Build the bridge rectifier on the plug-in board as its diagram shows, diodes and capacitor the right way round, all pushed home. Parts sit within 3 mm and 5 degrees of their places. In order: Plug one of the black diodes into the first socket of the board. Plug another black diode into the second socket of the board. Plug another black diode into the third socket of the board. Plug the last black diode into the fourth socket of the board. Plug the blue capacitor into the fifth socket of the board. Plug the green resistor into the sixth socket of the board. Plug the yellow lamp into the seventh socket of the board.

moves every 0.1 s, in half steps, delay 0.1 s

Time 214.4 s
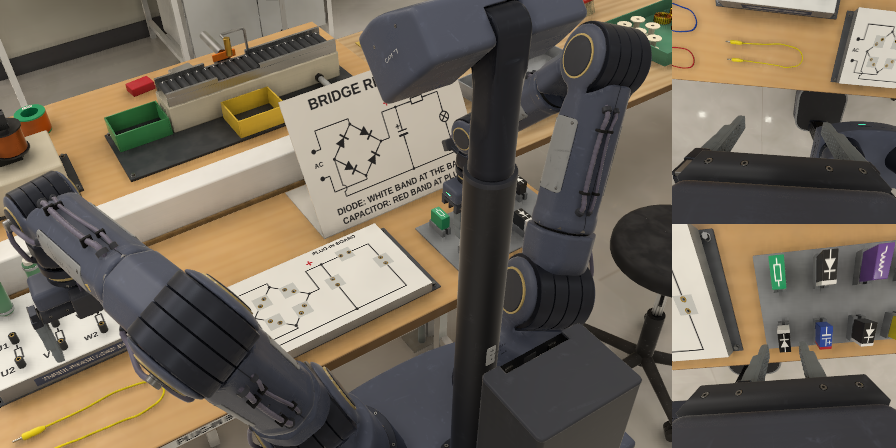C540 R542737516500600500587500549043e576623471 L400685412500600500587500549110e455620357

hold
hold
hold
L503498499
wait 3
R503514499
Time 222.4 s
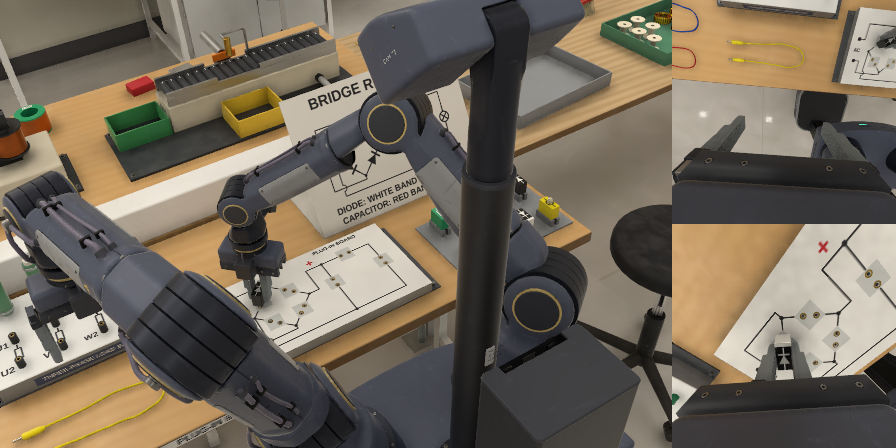C540 R440745486500600500596500474019e506644477 L400685412500600500587500549110e455620356

R504512500
R503522499
R503524499
R503524499
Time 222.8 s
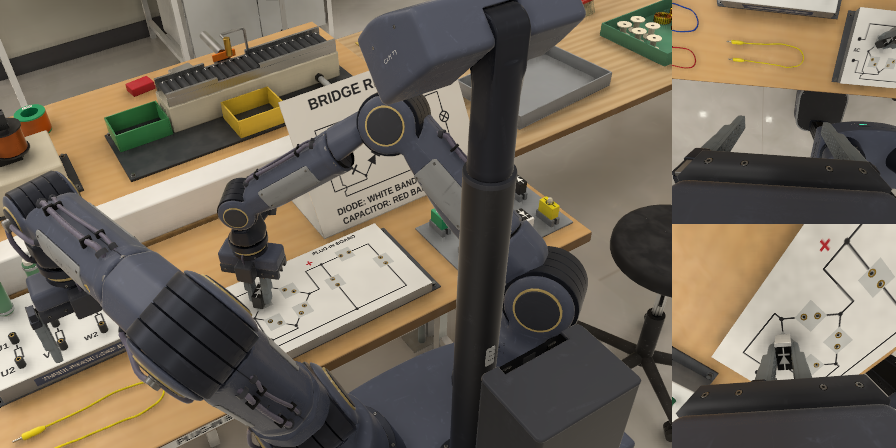C540 R440746486500600500596500474019e506645477 L400685412500600500587500549110e455620356

hold
R504516500
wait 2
R504504500
R504494500
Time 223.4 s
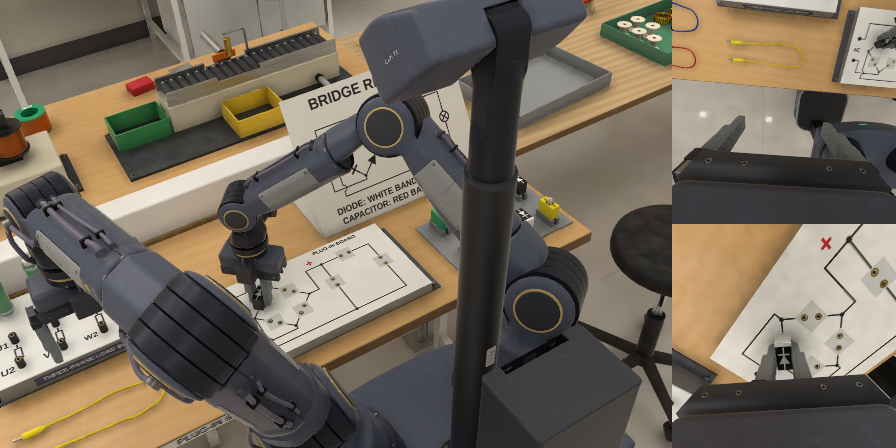C540 R440747486500600500596500474019e505646478 L400685412500600500587500549110e455620357

R503492499
hold
hold
hold
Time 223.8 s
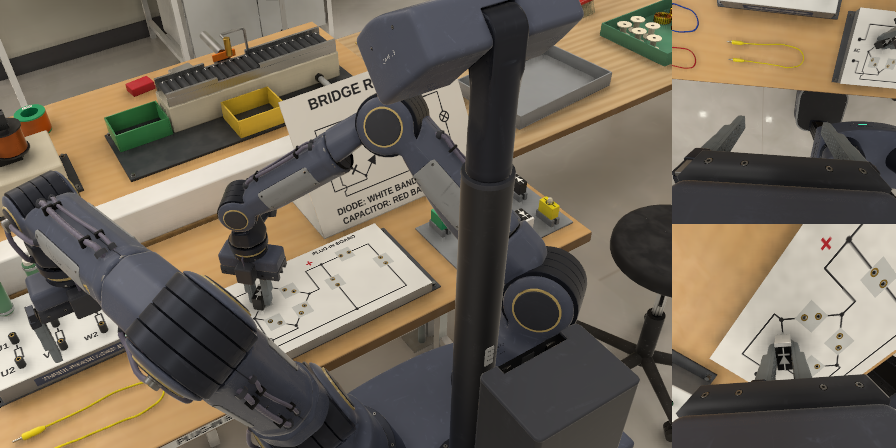C540 R440747486500600500596500474019e505645477 L400685412500600500587500549110e455620356

R503492499500500500523
hold
hold
hold
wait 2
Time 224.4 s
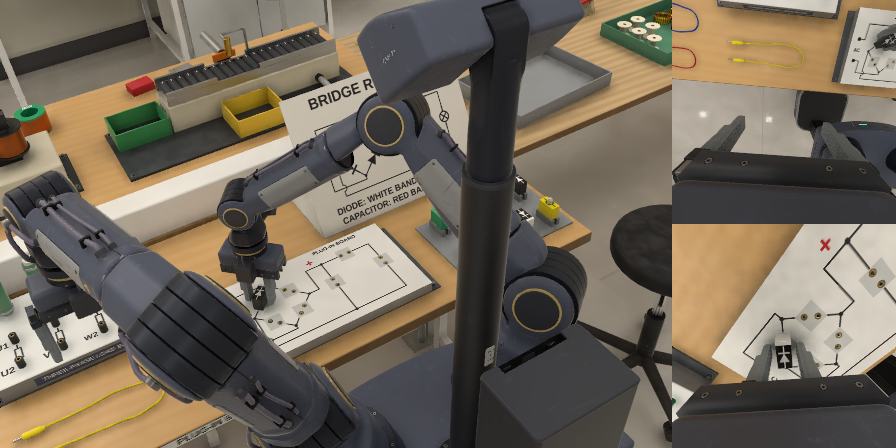C540 R440746486500600500596500474041e506645477 L400685412500600500587500549110e455620356

R504500500
R504486500
R504470500
R506452501
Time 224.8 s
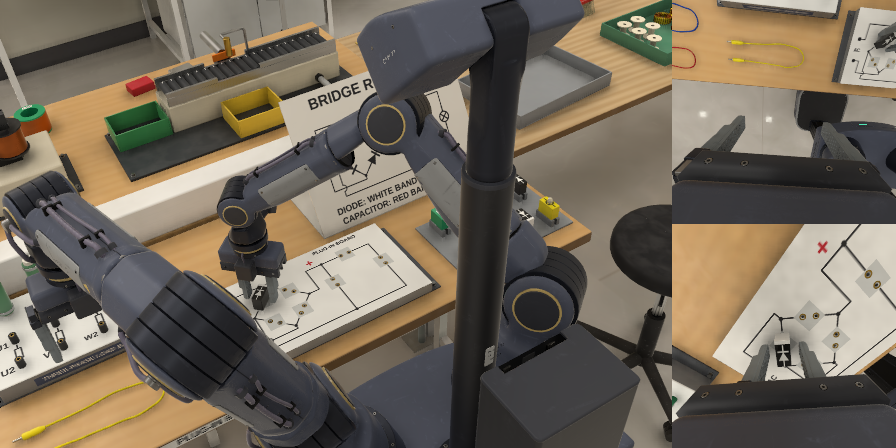C540 R440744486500600500596500474042e506644477 L400685412500600500587500549110e455620356

R517442506500498500500
R542448523500492500500
R571462541500488500500e567468526
R593480552500482500500
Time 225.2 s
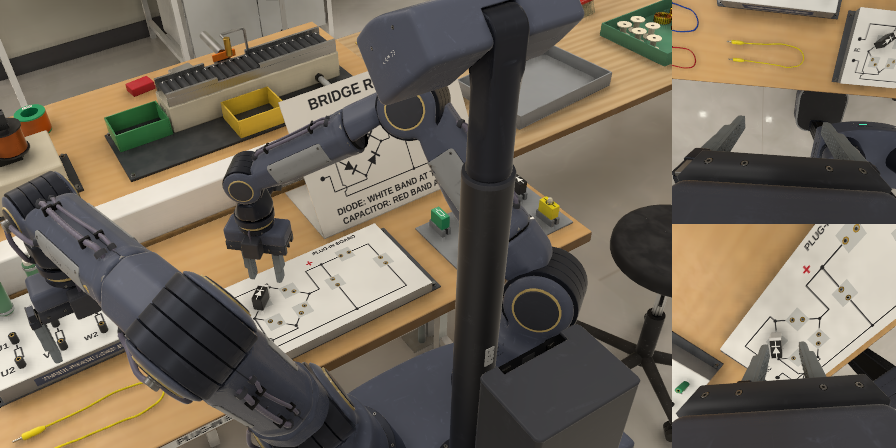C540 R447733489500600500597500478042e513638477 L400685412500600500587500549110e455620356

R603492559500480500500
R605498558498480499500
R607498559500480500500
R605498558500480500500
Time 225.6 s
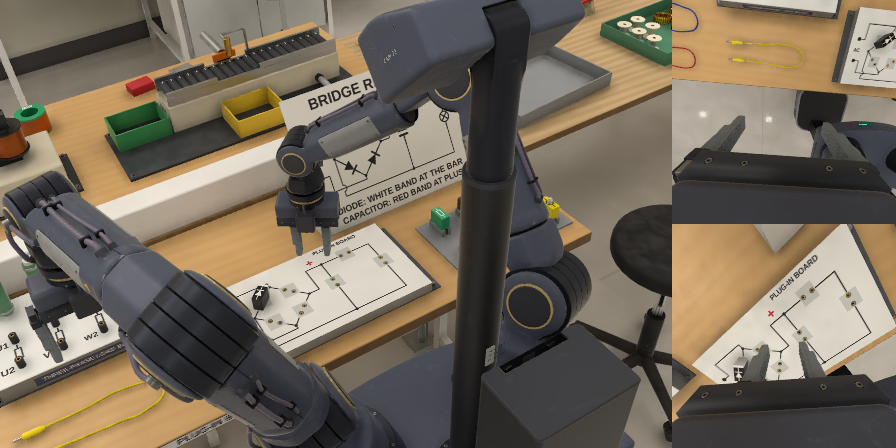C540 R472732504500600500600500495042e536631484 L400685412500600500587500549110e455620356

R604498560500478500500
R606500560501478498500
R606500560501480498500
R606498560500480500500
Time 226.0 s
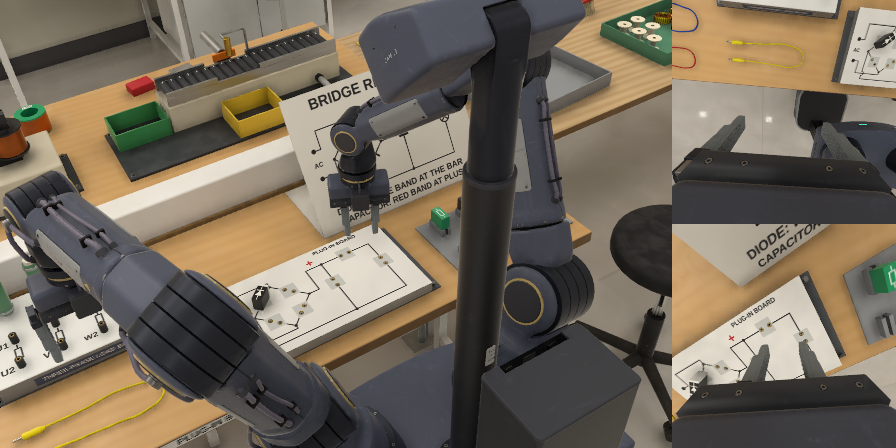C540 R495732517500600500599500511042e552629485 L400685412500600500587500549110e455620356

R606498560500480500500
R607500559501478498500e560504505
R605500558501478498500
R601498558500480500500
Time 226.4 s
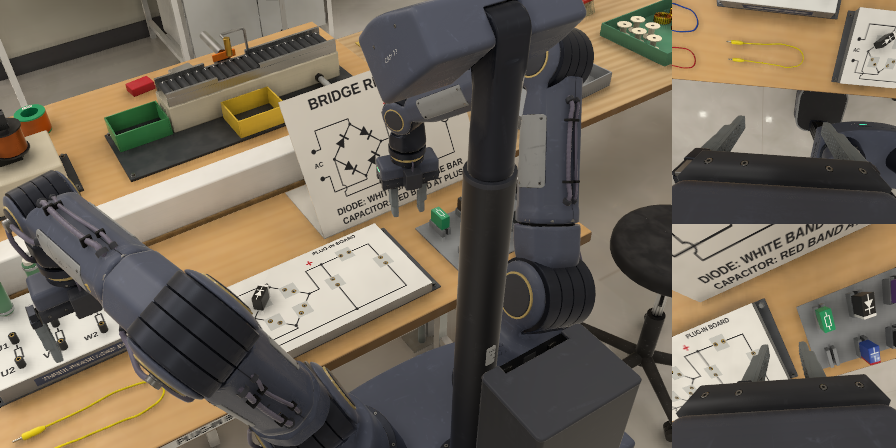C540 R519732531500600500596500527042e566629486 L401685413500600500587500549110e455620356

R594498554500480500500
R587500549501478498500
R576504541501478498500
R559510533500482500500
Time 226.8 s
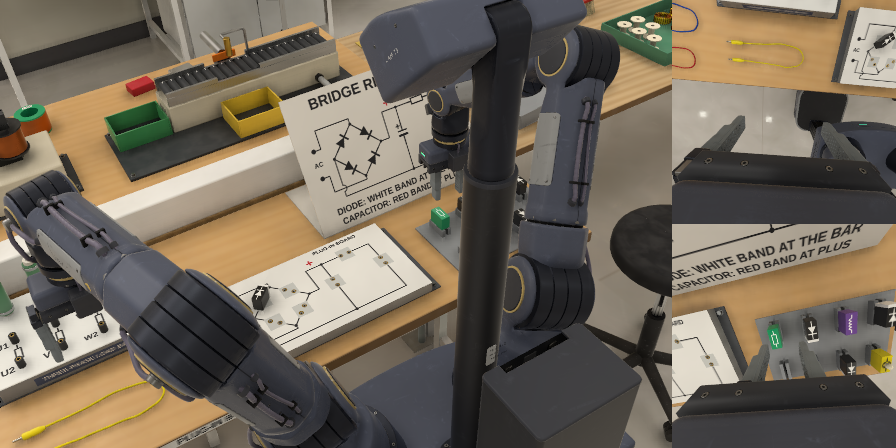C540 R536732541500600500592500540042e572630486 L401685413500600500587500549110e455620356

R548514525500484500500
R529516514501490498500
R515518505501496498500
R505512503
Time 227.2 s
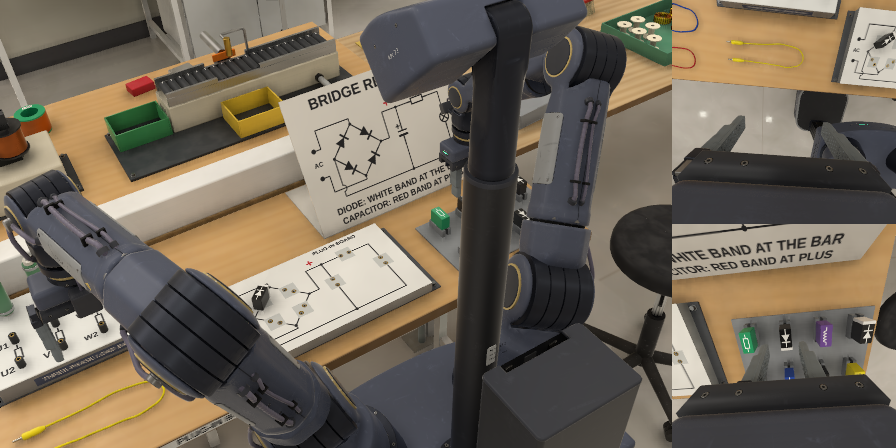C540 R544735546500600500587500549042e575633488 L401685413500600500587500549110e455620357

hold
hold
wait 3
R499500497
hold
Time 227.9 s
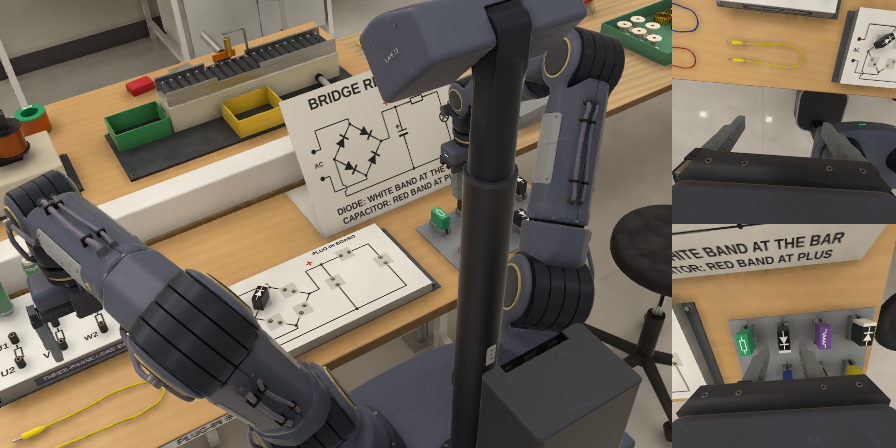C540 R545737546500600500587500549042e575634489 L401685413500600500587500549110e455620356

R499498497
hold
hold
R501516498
R503532499
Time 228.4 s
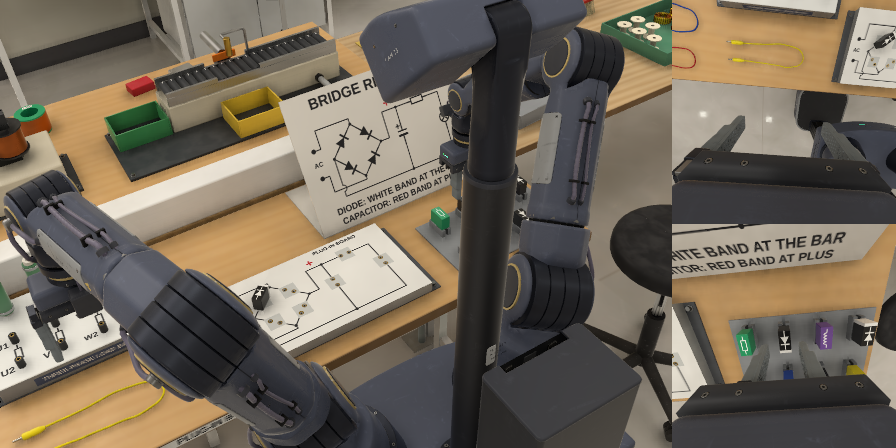C540 R544737546500600500587500549042e575633489 L401685413500600500587500549110e455620356

R503542499
R501544498
R501534498
R503520499
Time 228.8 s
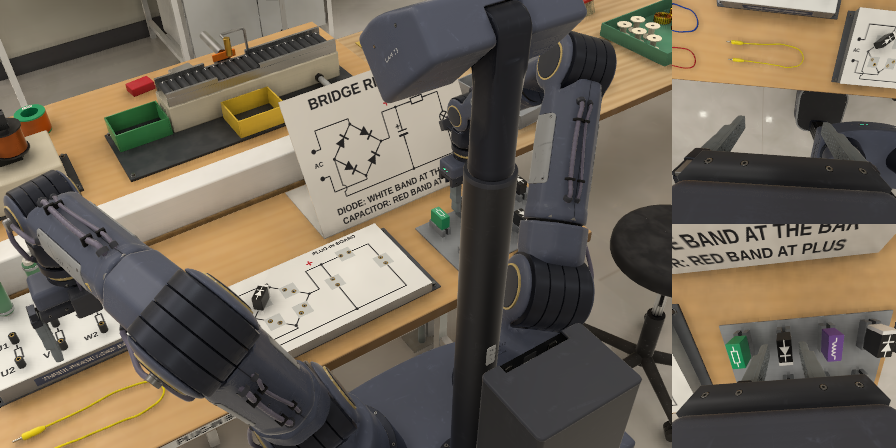C540 R544746546500600500587500549042e574637493 L401685413500600500587500549110e455620356

R503510499
R501502498
hold
R501498498500500500460
R501498498500500500460
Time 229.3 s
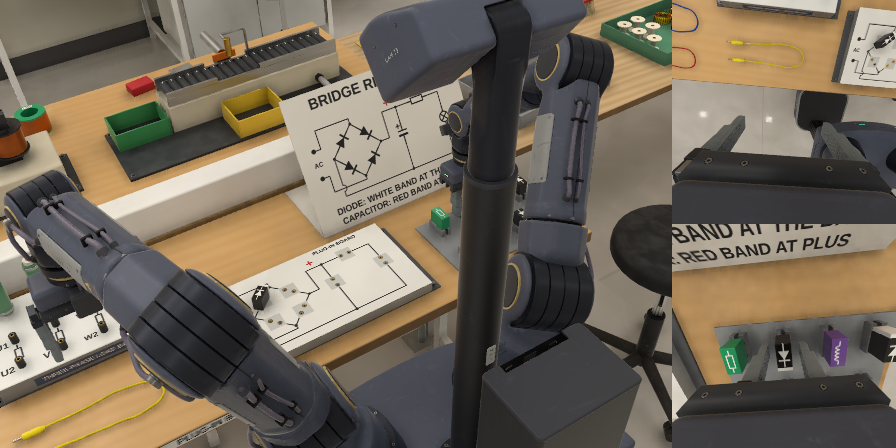C540 R545748546501600500587500549042e574638494 L401685413500600500587500549110e455620356

R500498500502500501460
hold
hold
R501498498500500500471
hold
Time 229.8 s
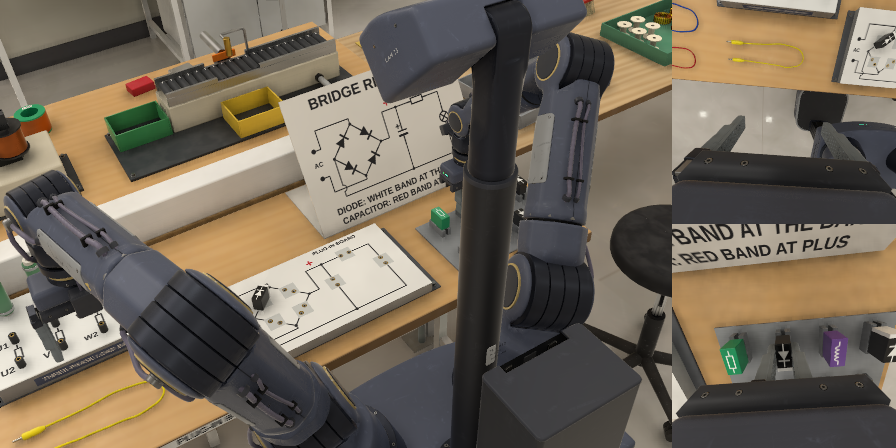C540 R545748546500600501587500549019e574638494 L401685413500600500587500549110e455620356

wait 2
R501486498
R501472498
R499456497
R501448498
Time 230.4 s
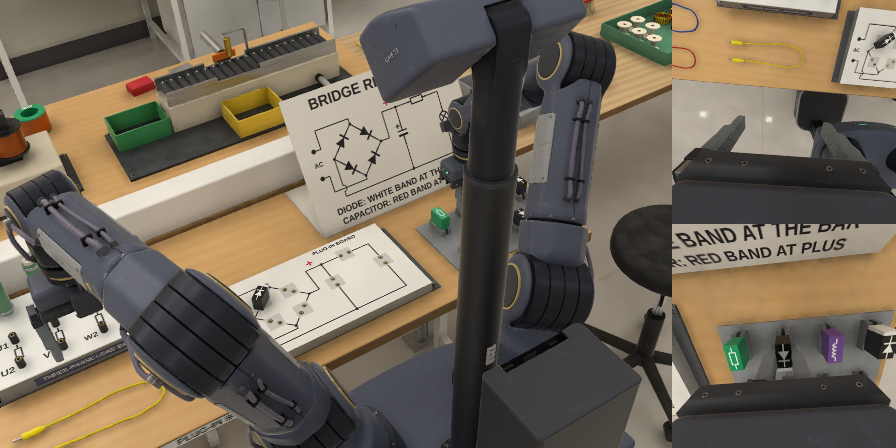C540 R545744546500600501587500549019e574636491 L401685413500600500587500549110e455620356

R501464498
R501486498
hold
hold
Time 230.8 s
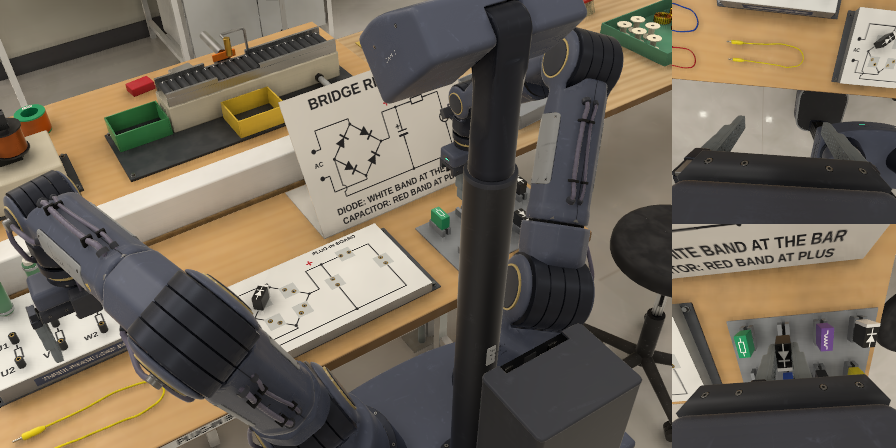C540 R545738546500600501587500549019e575634489 L401685413500600500587500549110e455620356

R499486497500496500500
R495470493500494500500
R481462484500490500500
R466464470498484499500
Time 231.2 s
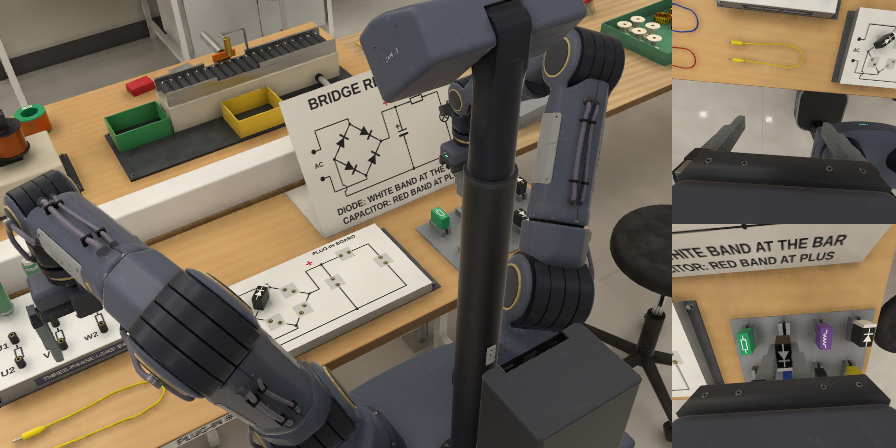C540 R544734545500600500585500552019e575632487 L401685413500600500587500549110e455620356

R446474456500482500500
R427486445499482502500
R414494434499482502500e483492494
R408498429500480500500e478496500
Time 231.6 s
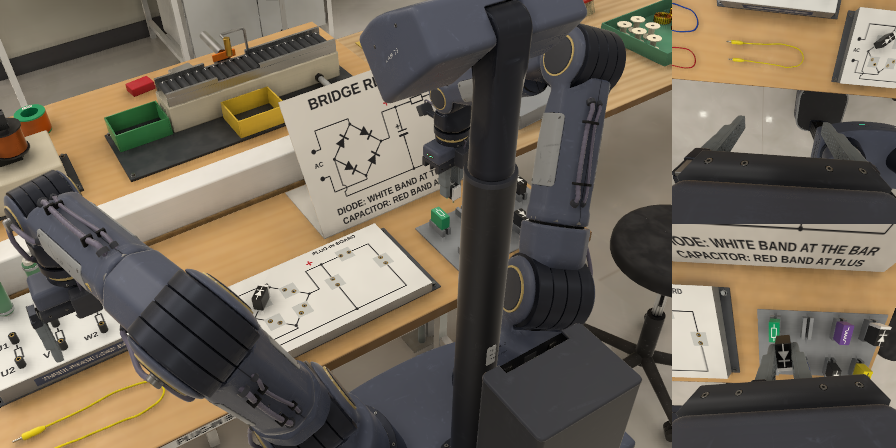C540 R532730537500600500579500562019e572629484 L401685413500600500587500549110e455620356

R405498425500480500500
R407498426500482500500
R409498427499482502500
R407498426499482502500
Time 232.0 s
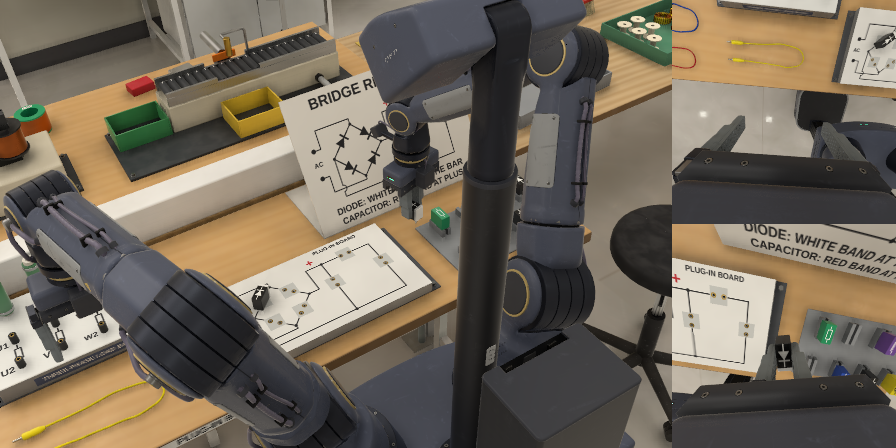C540 R509729519500600500567500574019e563628484 L400685413500600500587500549110e455620357

R406498428500482500500
R404500427500480500500
R408500429499482502500
R409498427499482502500
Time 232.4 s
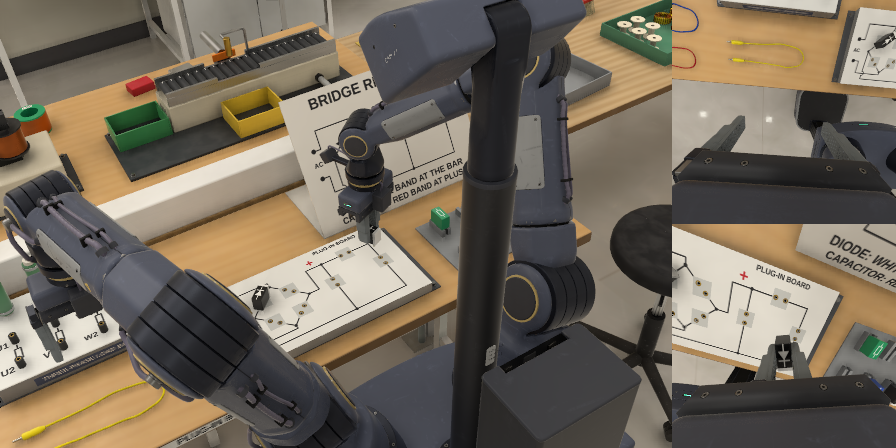C540 R488730504501600500556500583019e550630486 L400685413500600500587500549110e455620356

R407498426500482500500
R408498429500482500500
R409498431499480502500e425522499
R416500435499480502500e428524496
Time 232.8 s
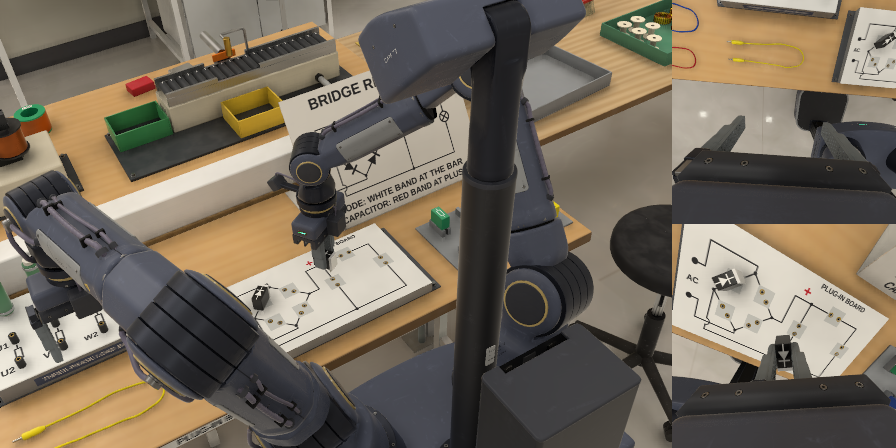C540 R467729488501600500544500590019e533633486 L400685412500600500587500549110e455620356

R426504442499482502500e434524490
R439510451500482500500e441524489
R454518462502484501500e453524493
R467526473501488503500e462522495
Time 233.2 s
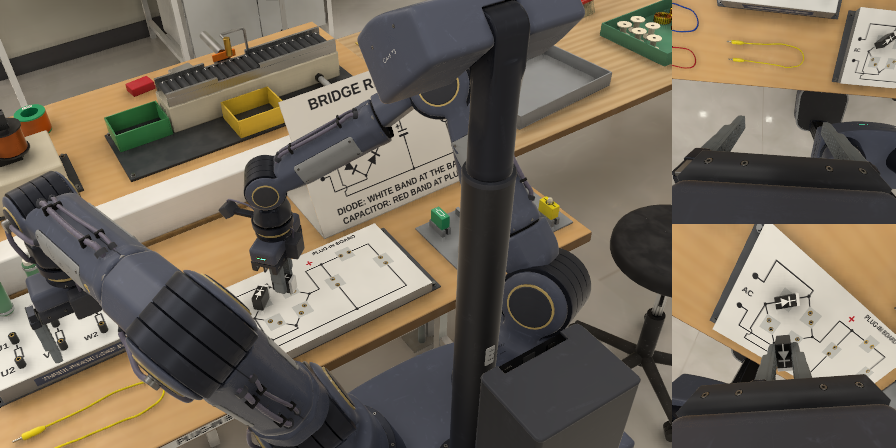C540 R451731476501600500531500595019e519639484 L400685412500600500587500549110e455620356

R483528485499492502500
R496522494
R503512499
hold
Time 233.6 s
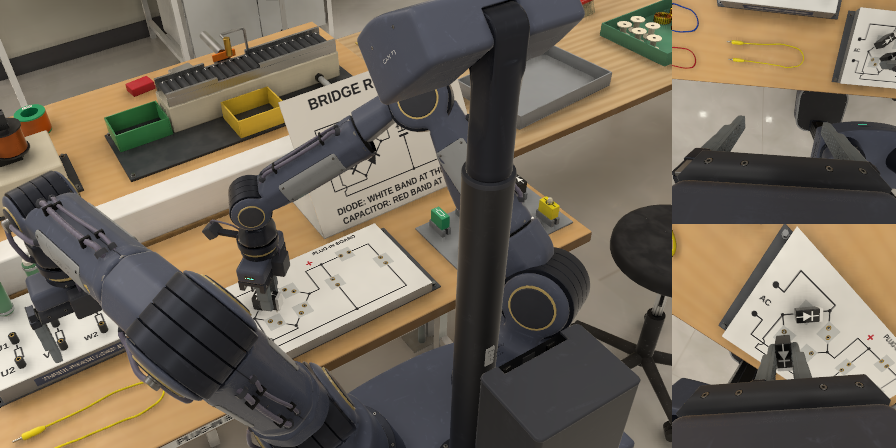C540 R447737473500600500526500597019e516641484 L400685412500600500587500549110e455620356

hold
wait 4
R504498500
hold
hold
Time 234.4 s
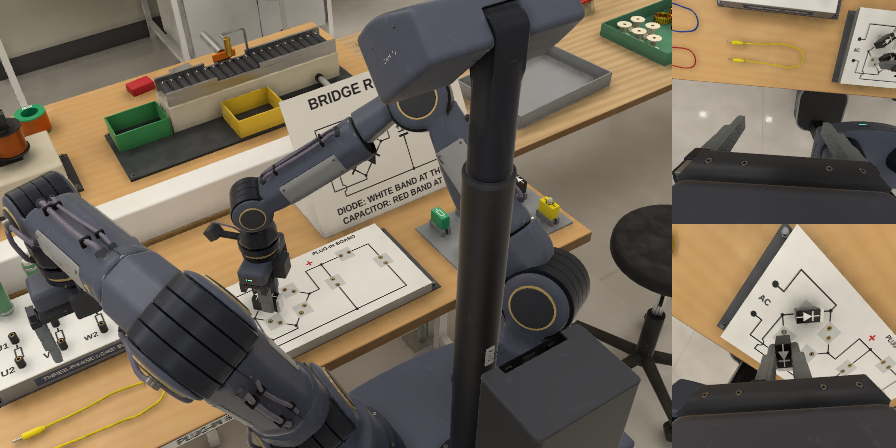C540 R447737473500600500526500597019e516641484 L400685412500600500587500549110e455620356

hold
R503512499
R502524501
R502524501
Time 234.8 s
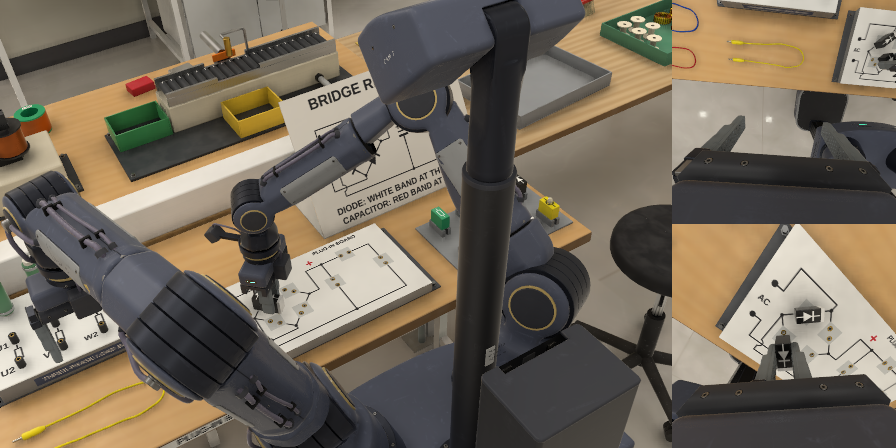C540 R447740474500600500526500597019e515643484 L400685412500600500587500549110e455620356

R503518499
R503514499
R503510499
R503510499
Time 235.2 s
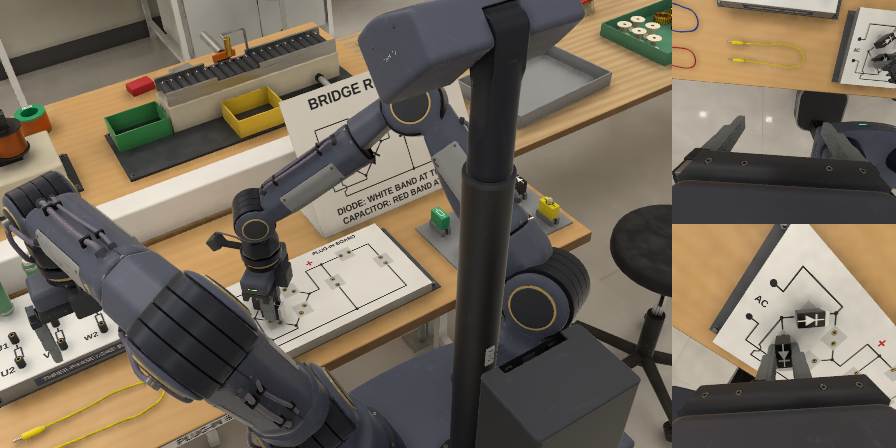C540 R447743474500600500526500597019e514644485 L400685412500600500587500549110e455620356

R503512499
hold
hold
hold
R503512499
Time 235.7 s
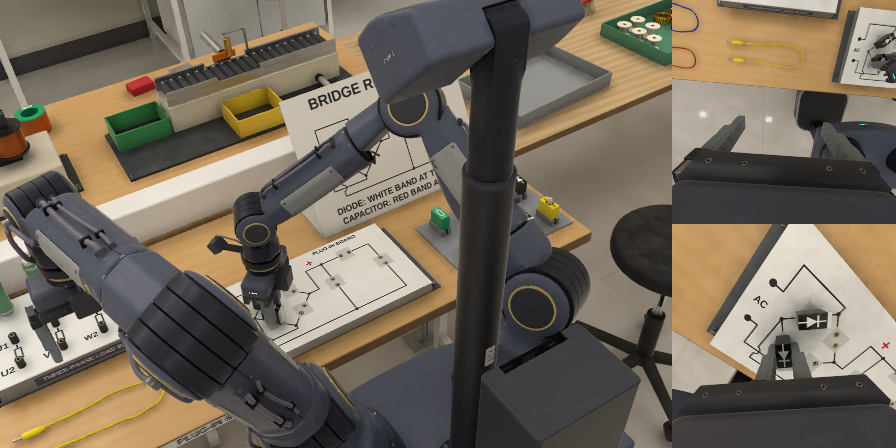C540 R447745474500600500526500597019e513644485 L400685412500600500587500549110e455620356

R503522499
R503524499
R504524500
R504520500
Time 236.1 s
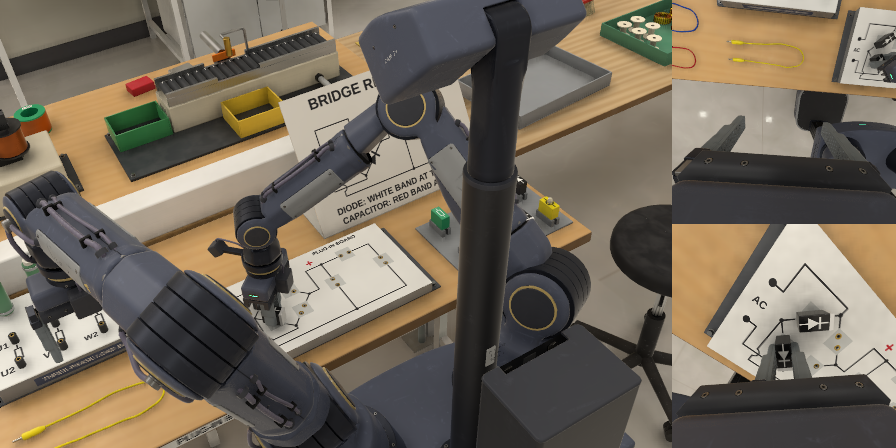C540 R447747474500600500526500597019e512646485 L400685412500600500587500549110e455620357

hold
hold
R504506500
R504496500
R504492500
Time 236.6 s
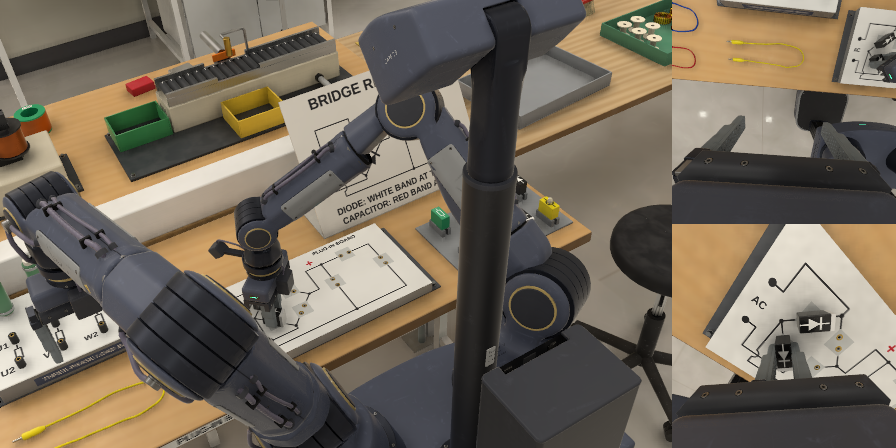C540 R447747474500600500526500597019e512645485 L400685412500600500587500549110e455620357

hold
hold
R503492499500500500523
hold
hold
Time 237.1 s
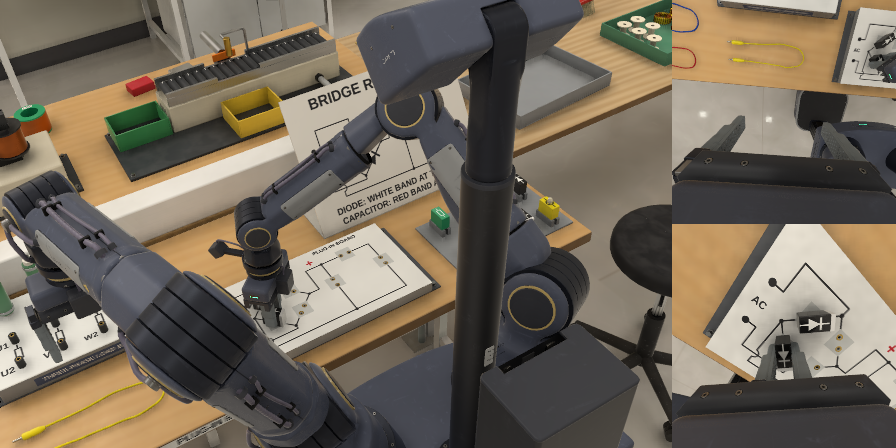C540 R447747474500600500526500597019e512645485 L400685412500600500587500549110e455620356

hold
hold
R503500499
R503492499
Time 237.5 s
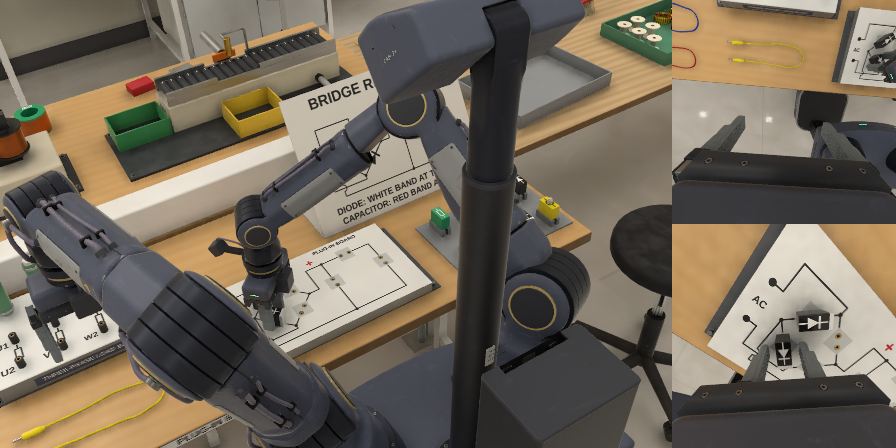C540 R447746474500600500526500597042e513645485 L400685412500600500587500549110e455620356

R503478499
R506460501
R512444503
R533442514500504500500
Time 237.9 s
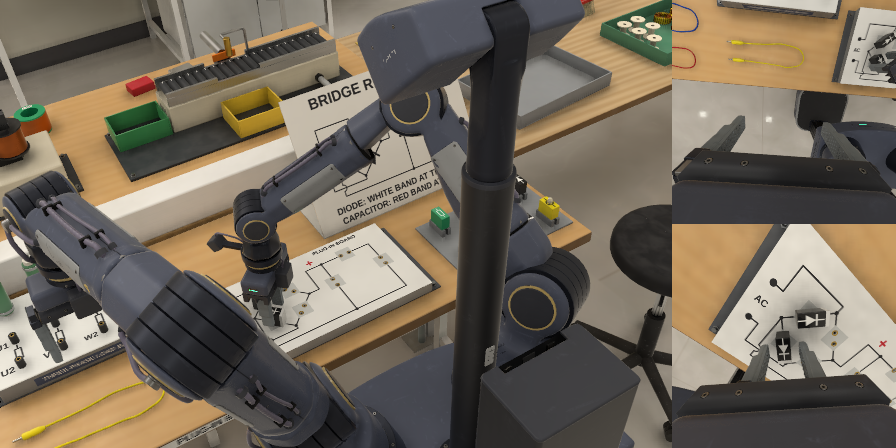C540 R448740474500600500526500597042e516641484 L400685412500600500587500549110e455620356

R564456529500508500500
R591472542500514500500e583466516
R607488550501518498500
R611496551500518500500
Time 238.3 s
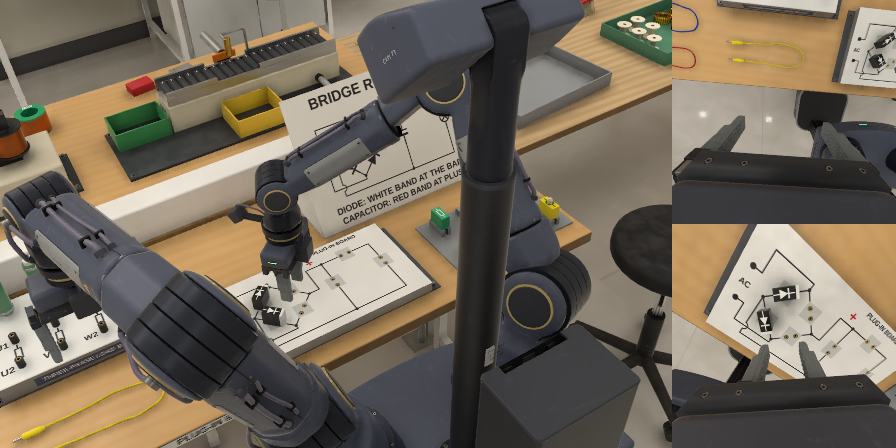C540 R460732480499600500532500595042e529635485 L400685412500600500587500549110e455620356

R612498552500520500500
R616500554500520500500
R612500552498518499500
R612498552499520497500
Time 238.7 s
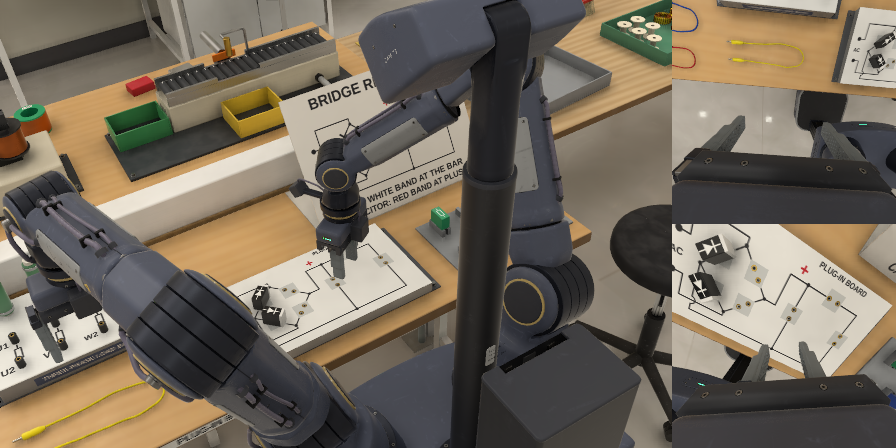C540 R488732493499600500547500588042e554627484 L400685412500600500587500549110e455620356

R612498552501520498500
R614498553501520498500
R614500553500520500500
R614500553500520500500
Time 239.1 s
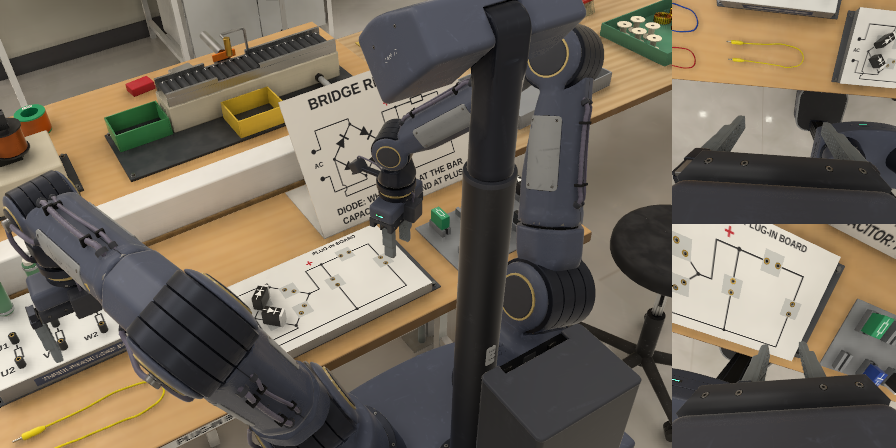C540 R509732503500600500558500581042e566625479 L400685413500600500587500549110e455620357

R611498551501518498500
R611498551501518498500
R611500551500520500500
R611500551500520500500
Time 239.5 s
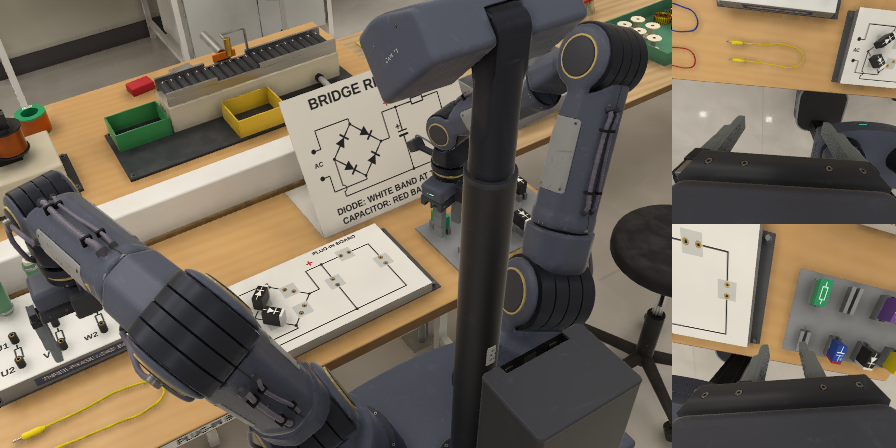C540 R537732516500600500571500570042e578623471 L401685412500600500587500549110e455620357

R606498552501520498500
R598500545501520498500
R585502539501518498500
R575506534501518498500
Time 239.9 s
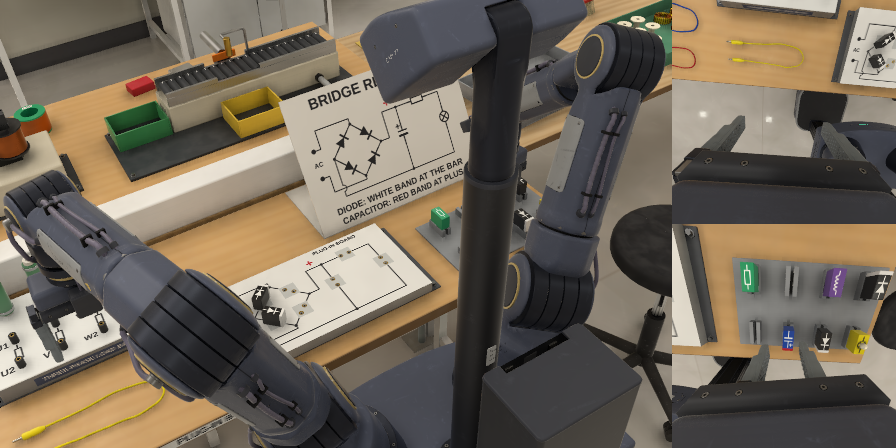C540 R557732526500600500580501560042e581624470 L401685413500600500587500549110e455620357

R558510526500516500500
R541516520500512500500
R522520510
R510516503503502499500
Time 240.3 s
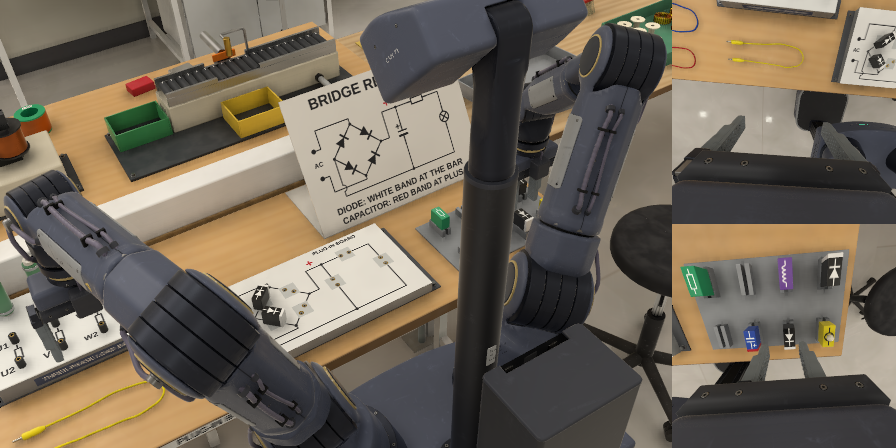C540 R571735533500600499587501550042e583626474 L401685413500600500587500549110e455620357

hold
R501500498
hold
hold
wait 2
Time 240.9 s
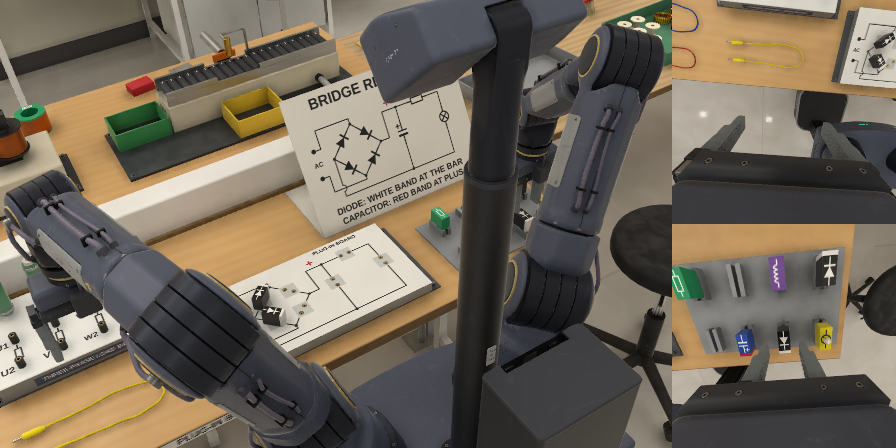C540 R572737533500600500587500550042e583626475 L401685413500600500587500549110e455620357

R499500497
hold
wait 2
R501514498e508508511
R503532499
